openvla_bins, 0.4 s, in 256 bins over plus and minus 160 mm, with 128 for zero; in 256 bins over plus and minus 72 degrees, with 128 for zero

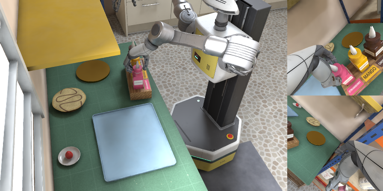R -103 -513 1561, 1 70 71, -90 32 -31, 104, tips 9 -10 133, 25 112 135, 7 113 135, -11 113 131. L -28 -135 1288, 2 70 72, 100 0 -3, 47, tips 13 -19 134, 25 -82 136, 6 -82 135, -11 -83 131. Base. Camera 1815, 0 -70 -71

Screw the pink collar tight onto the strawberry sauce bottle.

128 128 128 128 128 128 255 128 128 128 128 128 128 128 128 128 128 128 128 128 128 128 128 75 73 116 128 128 128 128 128 128 128 128 128 128 128 128 128 128 128
